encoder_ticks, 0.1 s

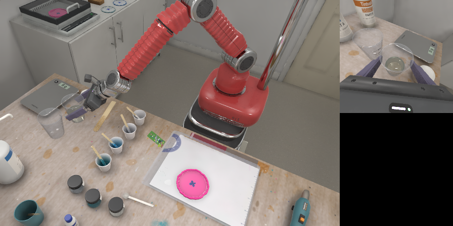R joints 37 39 98 -97 23 -62, 568 -550 63, 30 -71 -64, -92 -39 0, 101. Camera 1065 101 843, -64 -26 -73, -44 89 7
2473,2492,3158,945,2305,1342,101

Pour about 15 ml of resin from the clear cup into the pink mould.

2474,2495,3157,941,2304,1346,101
